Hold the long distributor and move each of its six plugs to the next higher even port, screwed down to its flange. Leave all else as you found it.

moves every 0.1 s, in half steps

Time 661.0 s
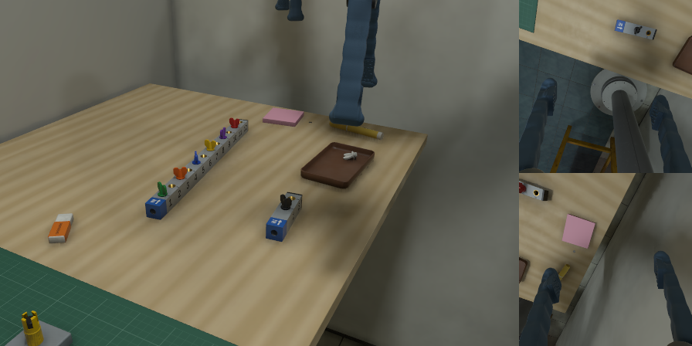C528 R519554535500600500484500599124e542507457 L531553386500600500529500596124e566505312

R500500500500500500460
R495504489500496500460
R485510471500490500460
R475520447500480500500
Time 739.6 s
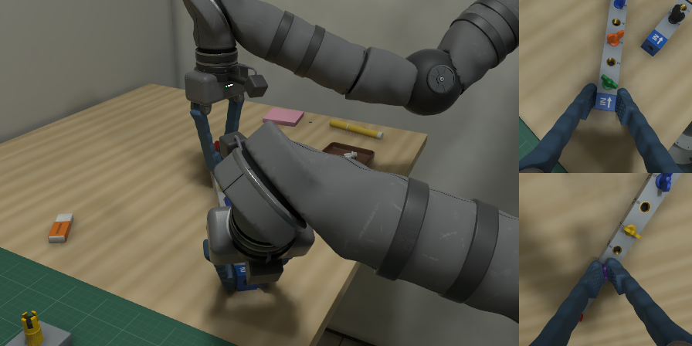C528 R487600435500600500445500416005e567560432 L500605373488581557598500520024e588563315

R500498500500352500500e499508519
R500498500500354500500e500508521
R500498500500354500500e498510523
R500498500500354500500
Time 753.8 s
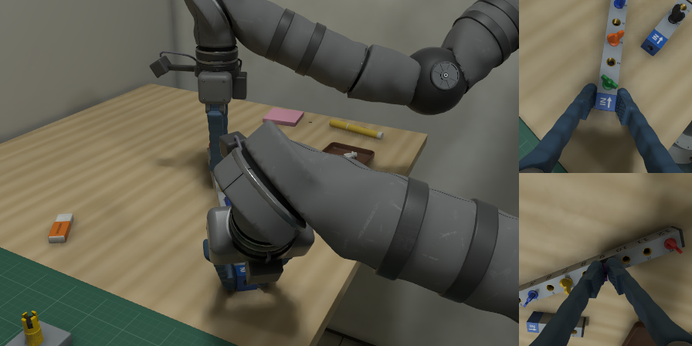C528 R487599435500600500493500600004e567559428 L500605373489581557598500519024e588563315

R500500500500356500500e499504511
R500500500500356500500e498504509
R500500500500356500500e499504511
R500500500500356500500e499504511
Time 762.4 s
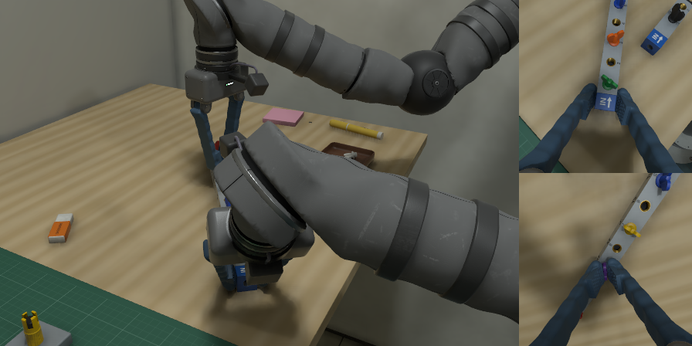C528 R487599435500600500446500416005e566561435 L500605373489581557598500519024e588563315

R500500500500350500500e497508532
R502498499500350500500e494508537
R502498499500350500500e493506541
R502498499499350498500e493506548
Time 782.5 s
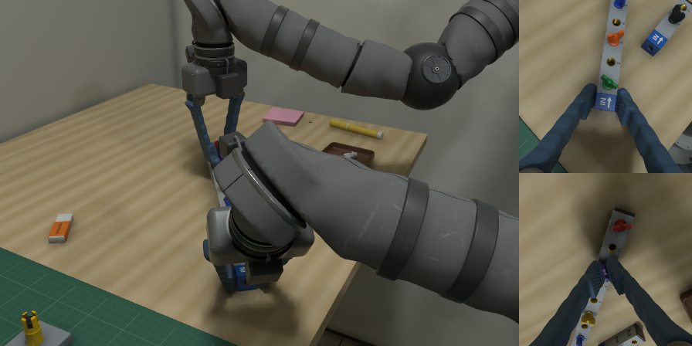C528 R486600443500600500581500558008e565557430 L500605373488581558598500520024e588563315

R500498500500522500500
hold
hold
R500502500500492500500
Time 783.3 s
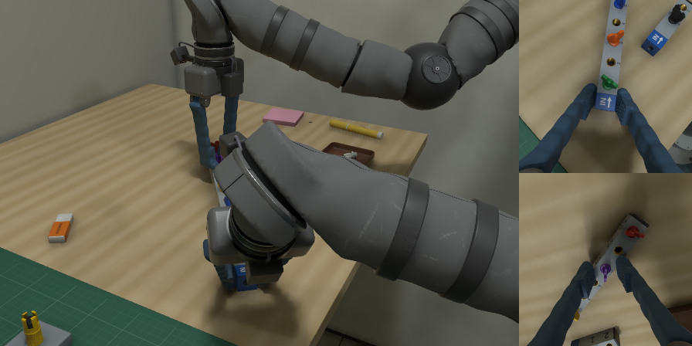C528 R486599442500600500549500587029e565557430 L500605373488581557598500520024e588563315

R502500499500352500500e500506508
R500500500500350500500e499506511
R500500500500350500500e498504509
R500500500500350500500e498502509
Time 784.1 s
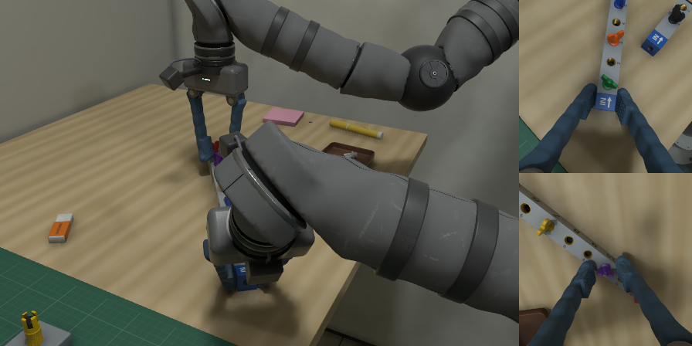C528 R486599442500600500408500540029e565559433 L500605373488581557598500520024e588563315

R500500500500350500500e499504513
R500500500500350500500e498506515
R500500500500350500500e498506515
R502500499500350500500e499506517
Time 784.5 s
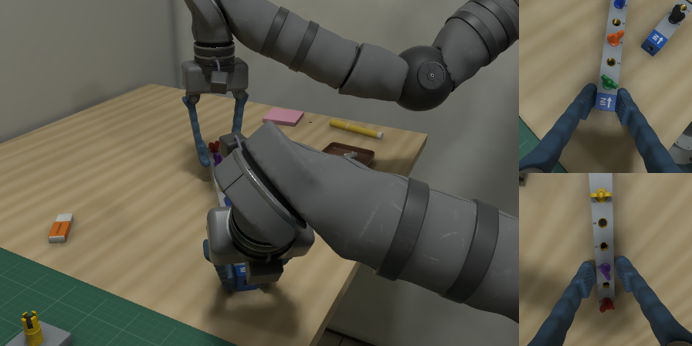C528 R486599442500600500409500459029e565560435 L500605373488581557598500520024e588563315

R500500500500350500500e499508519
R500500500500350500500e498508523
R500500500500350500500
R500500500500350500500
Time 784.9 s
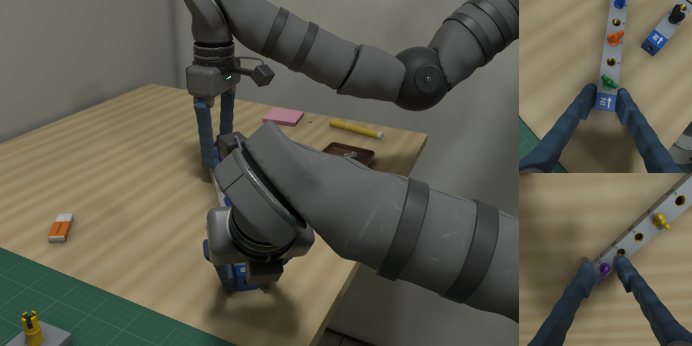C528 R486599442500600500470500405029e565561438 L500605373488581557598500520024e588563315

R501500502500350500500
R500500500500350500500e496508538
R500500500500350500500
R500500500499350498500
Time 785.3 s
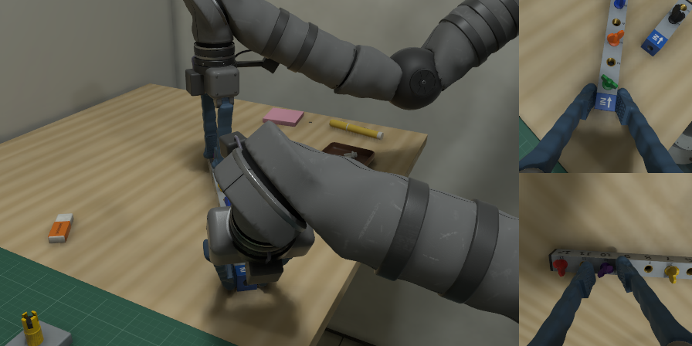C528 R486599442500600501551501414029e565562444 L500605373488581557598500520024e588563315

R502500499498350499500
R500500500498350499500
R502500499498350499500
R500500500498358501500e491498565
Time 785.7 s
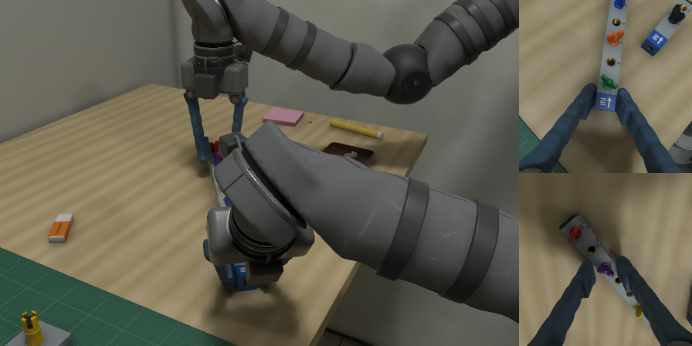C528 R486599442500600500598500480029e564563452 L500605373488581557598500520024e588563315

R501500502500396500500
R501500502
hold
R500500500498496499471
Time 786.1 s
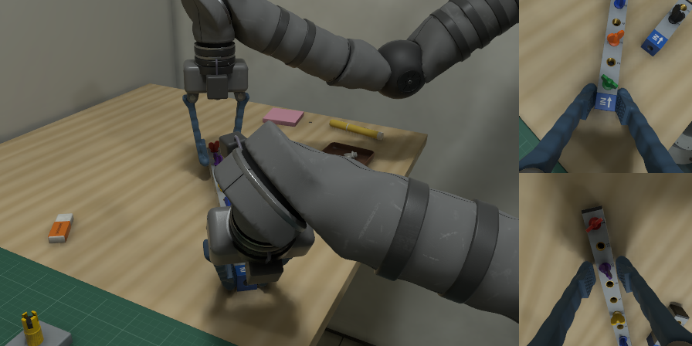C528 R486599442500600501599500515029e563562458 L500605373488581557598500520024e588563315

hold
hold
R500500500500500500500
hold
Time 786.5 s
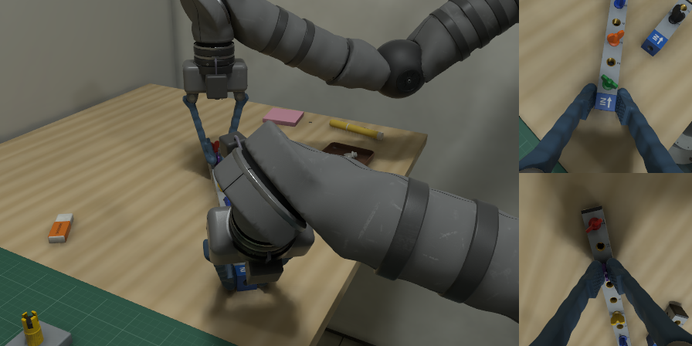C528 R486599442500600500599500515005e563562458 L500605373488581557598500520024e588563315

hold
hold
hold
R500498500500546500500
R500498500500592500500
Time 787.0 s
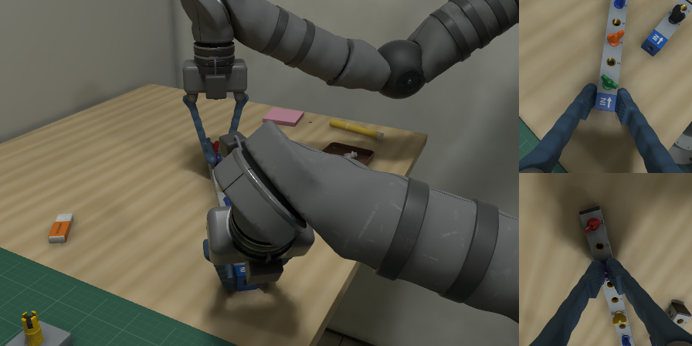C528 R486599442500600500600500505005e563562458 L500605373488581557598500520024e588563315

R500498500500632500500
R500500500500646500500
R500500500502650499500
R500500500502650499500
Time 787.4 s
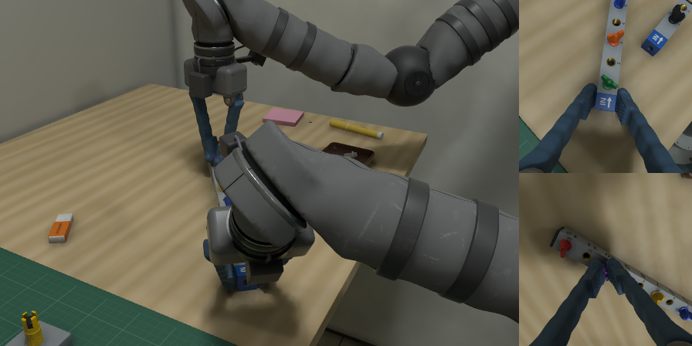C528 R486599442500600499573499432005e564563449 L500605373488581557598500520024e588563315

R500498500502650499500e505494453
R500500500502648499500e505494459
R500498500502648499500e504492463
R500498500500650500500e502492464
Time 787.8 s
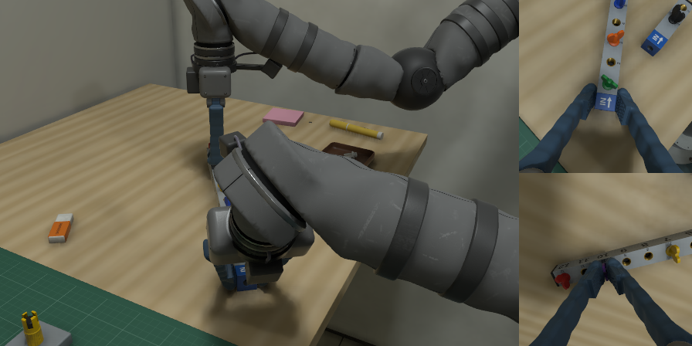C528 R486600442500600500499500400005e565562442 L500605373489581557598500520024e588563315

R500498500500650500500e503492468
R500498500500650500500e503492472
R500500500502650499500e501490475
R499500498500650500500e500490479
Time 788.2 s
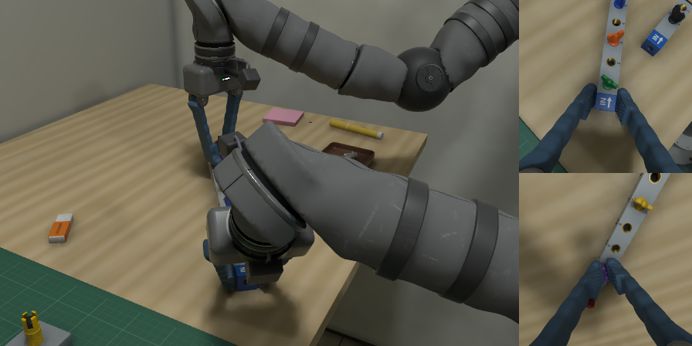C528 R486599442500600500425500434005e565561437 L500605373488581558598500520024e588563315

R500500500500650500500e499492482
R499498498500650500500e499492484
R500498500500650500500e500492485
R500498500500650500500e498492486
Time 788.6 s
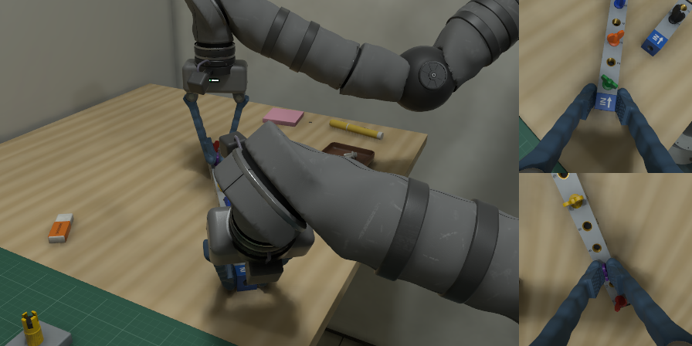C528 R486600442500600500401500512005e565559434 L500605373488581558598500520024e588563315

R500500500500650500500e499492488
R500500500500650500500e499494490
R500500500500650500500e499494490
R500498500500650500500e500494492
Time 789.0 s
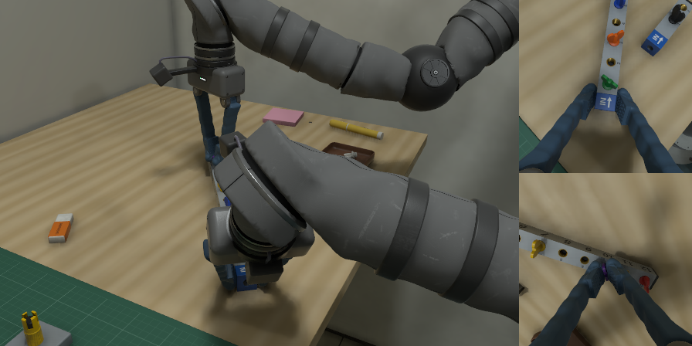C528 R486600442500600500442500582005e565559432 L500605373488581557598500520024e588563315

R500498500500650500500e500494492
R500498500500650500500e500496492
R500500500500650500500e500496494
R500500500498650501500e500496494
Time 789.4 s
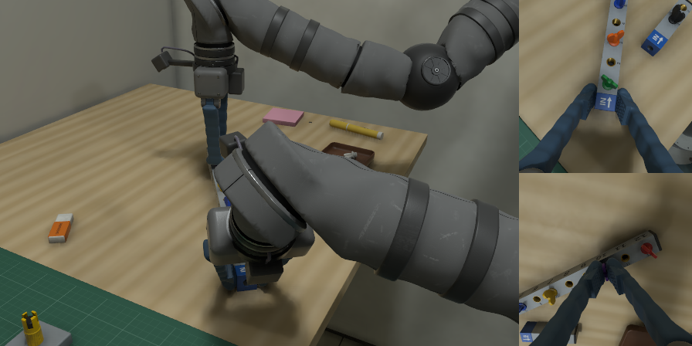C528 R486600442500600500522500598005e565558431 L500605373488581558598500520024e588563315

R500500500500650500500e500496494
R500498500500644500523e500498494
R500498500500604500500
R500498500500558500500
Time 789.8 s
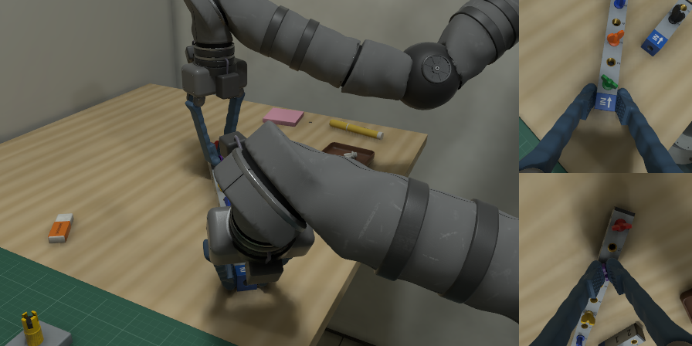C528 R486600442500600500581500559005e565557430 L500605373488581558598500520024e588563315

hold
R499500498500506500500
hold
R499502498500492500500
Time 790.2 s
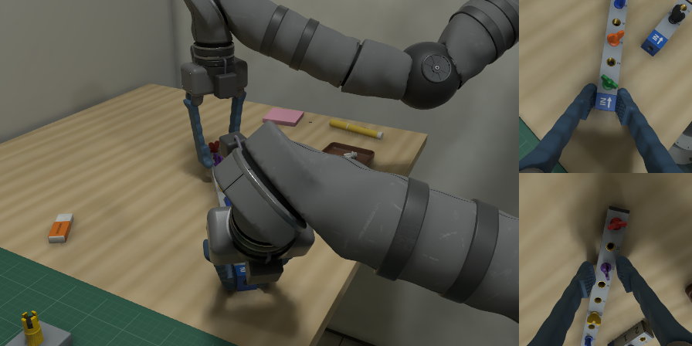C528 R486599442500600500584500554029e565557430 L500605373488581557598500520024e588563315

R500500500500454500500
R500500500500408500500
R500500500500372500500
R500500500500356500500e502506508
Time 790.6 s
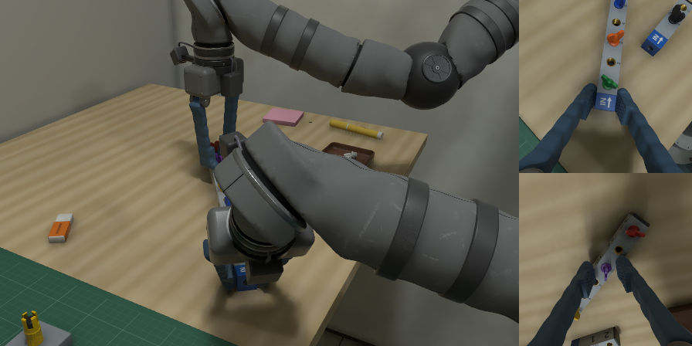C528 R486599442500600500549500587029e565557430 L500605373488581557598500520024e588563315

R500500500500352500500
R501500502500350500500
R501500502500350500500
R501500502500350500500e501506510
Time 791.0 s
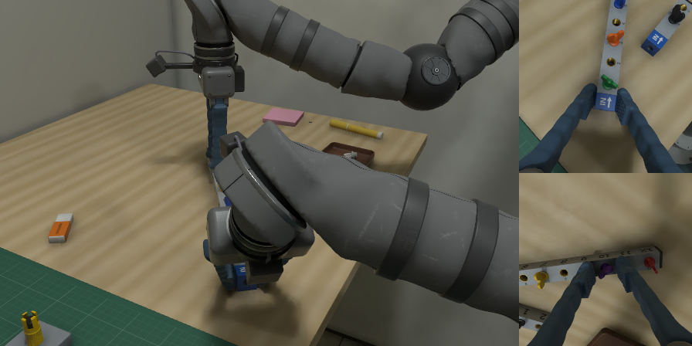C528 R486599442500600500468500595029e565558431 L500605373488581557598500520024e588563315

R500500500500350500500e499506513
R500500500500350500500e499506513
R501500498500350500500e499504511
R500500500500350500500e499504511
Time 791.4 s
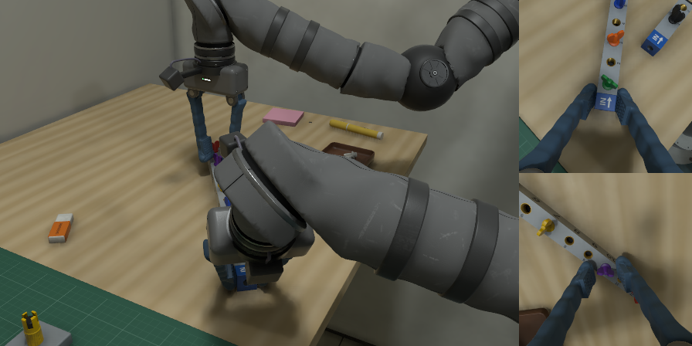C528 R486600442500600500408500540029e565559433 L500605373488581557598500520024e588563315

R500500500500350500500e499506513
R500500500500350500500e498506515
R500500500500350500500e499506517
R500500500500350500500e499506517
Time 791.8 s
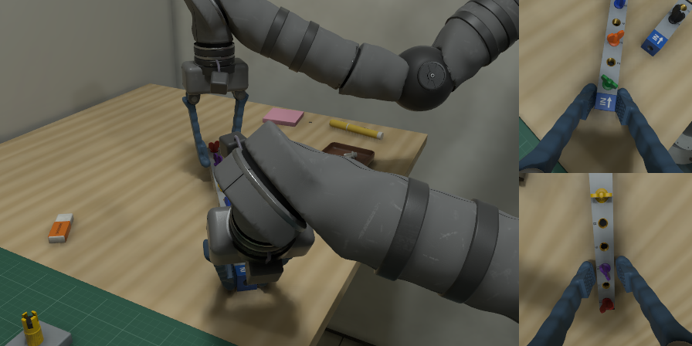C528 R486599442500600500409500459029e565560435 L500605373488581557598500520024e588563315

R500500500500350500500e499508519
R501500502500350500500e498508523
R502500499500350500500e499508525
R500500500500350500500e498508530
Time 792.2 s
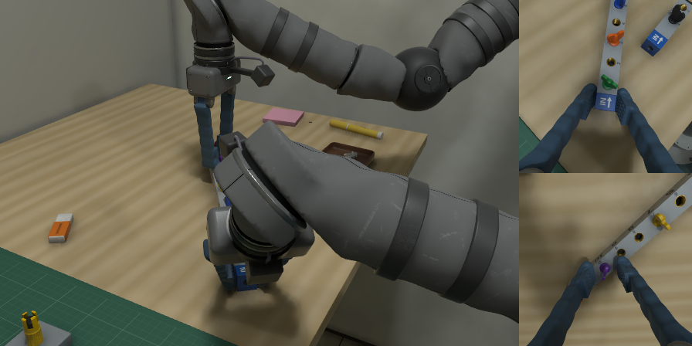C528 R486599442500600500470500405029e565561438 L500605373488581557598500520024e588563315

R500500500500350500500
R500500500500350500500
R500500500499350498500
R500500500498350499500e495506547
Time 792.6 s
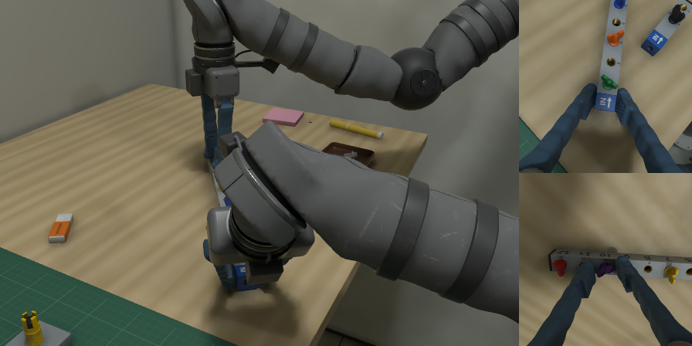C528 R486599442500600501551501414029e565562443 L500605373488581557598500520024e588563315

R500500500498350499500e495506555
R501502502498350501500
R502502499498350501500
R500500500500358500500e492498560
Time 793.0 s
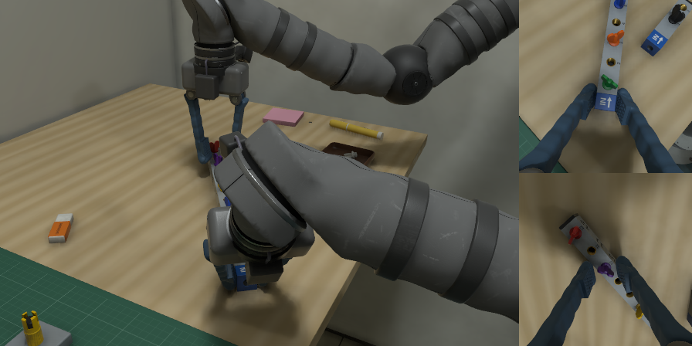C528 R486600442500600500598501480029e564563452 L500605373488581557598500520024e588563315

R500500500499396498500e493496550
hold
R500500500498478499500
R500500500498494501471
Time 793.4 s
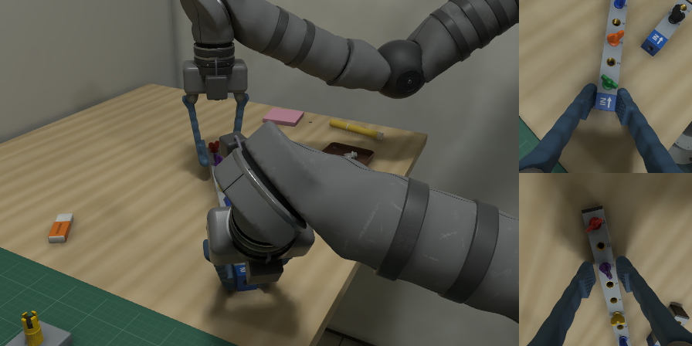C528 R486600442500600500599500516029e563562458 L500605373488581557598500520024e588563315

hold
hold
hold
hold
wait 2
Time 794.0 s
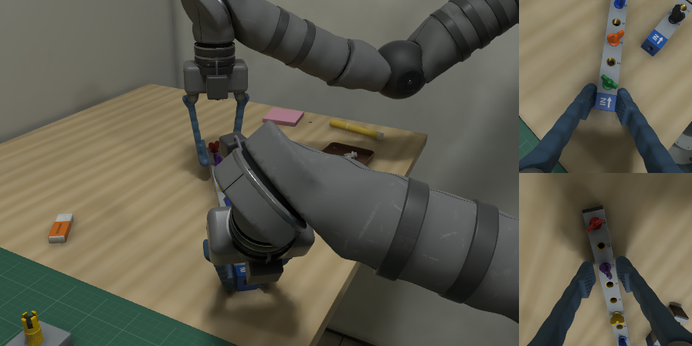C528 R486600442500600500599500516029e563563458 L500605373488581557598500520024e588563315

hold
hold
hold
hold
hold
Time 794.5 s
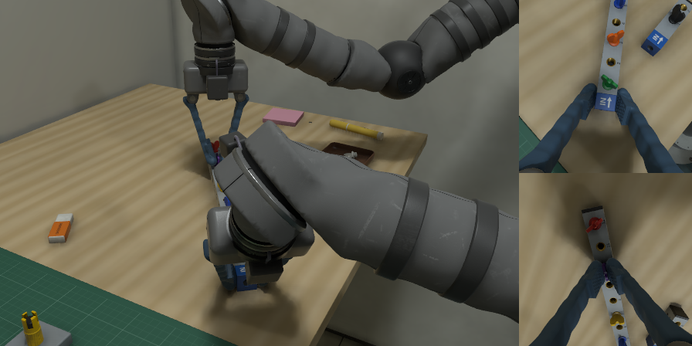C528 R486600442500600500599500516005e563563458 L500605373488581557598500520024e588563315

R500498500500548500500
R500498500500594500500
R500498500500632500500
R500500500500644500500
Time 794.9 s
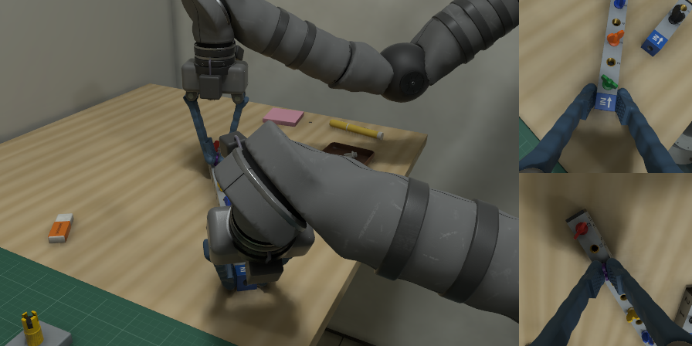C528 R486600442500600500597500477005e564563454 L500605373488581557598500520024e588563315

R500500500500648500500
R500500500500650500500
R500498500500650500500e503492453
R500498500500650500500e503492458
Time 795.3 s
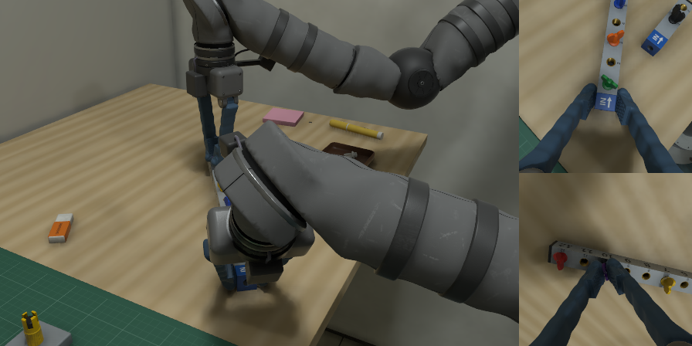C528 R486600442500600500549500413005e565562445 L500605373488581557598500520024e588563315

R500498500500650500500e502492464
R500498500500650500500e502490464
R500500500500650500500e501490468
R500500500500650500500e501490473
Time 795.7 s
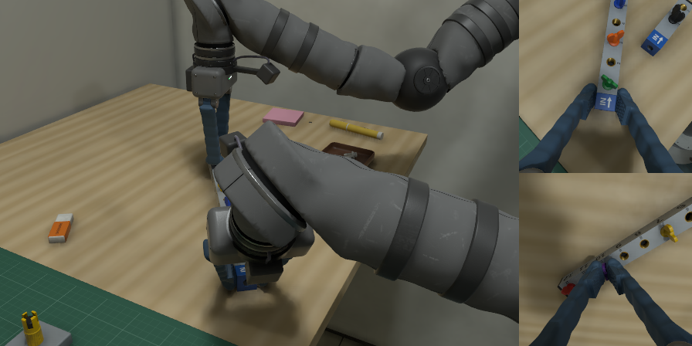C528 R486600442500600500468500405005e565561439 L500605373488581557598500520024e588563315

R500500500500650500500e499490475
R499498498500650500500e500490479
R501498498500650500500e501492481
R501498498500650500500e499492484
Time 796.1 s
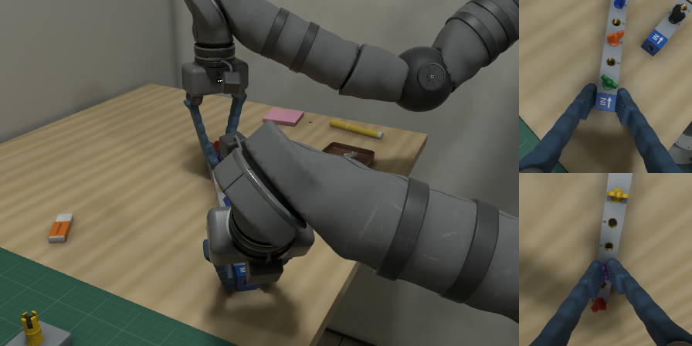C528 R486600442500600500408500461005e565560435 L500605373488581557598500520024e588563315

R502500499499650498500e500492485
R500500500499650498500e498492486
R500500500500650500500e499492488
R499498498500650500500e499494488
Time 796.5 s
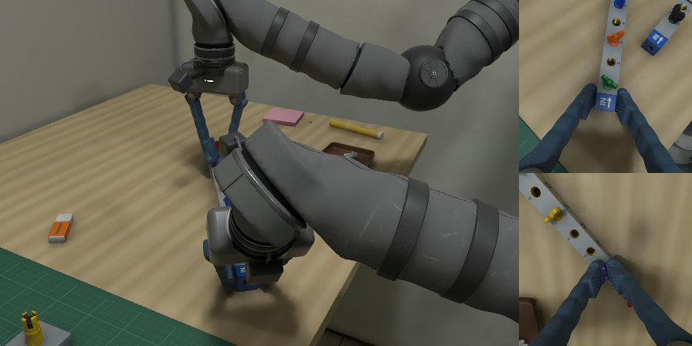C528 R486600442500600500409500542005e565559433 L500605373489581557598500520024e588563315

R500498500500650500500e499494490
R500498500500650500500e500494492
R499500498500650500500e500494492
R499500498500650500500e500496492
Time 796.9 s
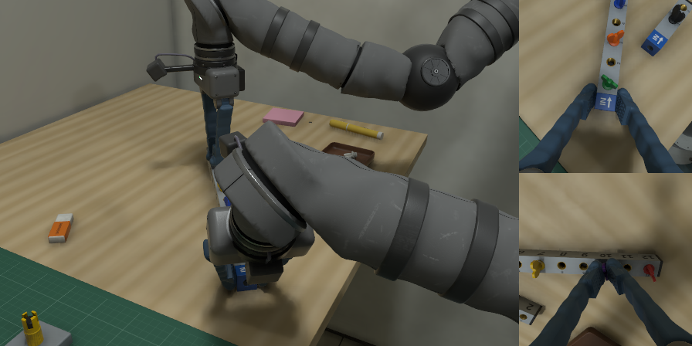C528 R486600442500600500470500595005e565558431 L500605373488581558598500520024e588563315

R500500500500650500500e500496492
R500500500500650500500e500496494
R500498500500650500500e500496494
R500498500500642500523e501498496
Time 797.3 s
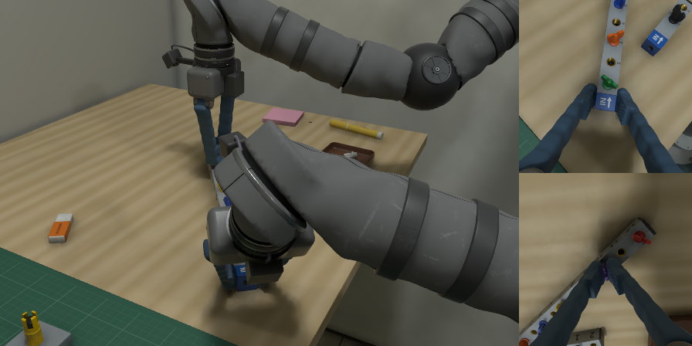C528 R486600442500600500551500586005e565557430 L500605373488581557598500520024e588563315

R500498500500604500500
hold
R500500500500522500500
hold
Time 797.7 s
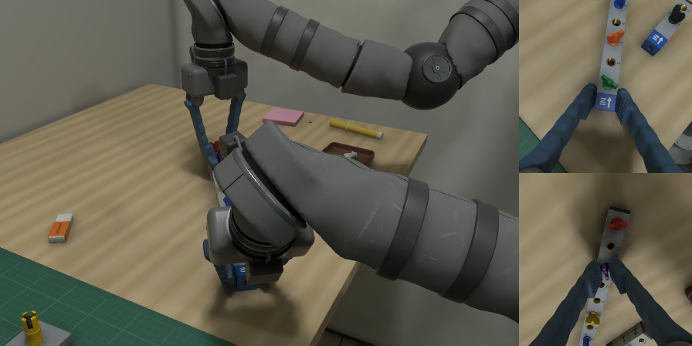C528 R486600442500600500583500555022e565557430 L500605373488581557598500520024e588563315

hold
R500500500500492500500
R500500500500454500500
R500500500500408500500
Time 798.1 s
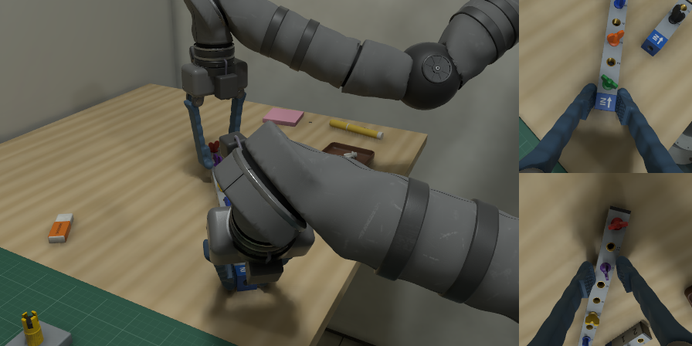C528 R486600442500600500581500559029e565557430 L500605373488581557598500520024e588563315

R500500500500372500500
R500500500500356500500e500504506
R500500500500352500500e501506510
R500500500500350500500
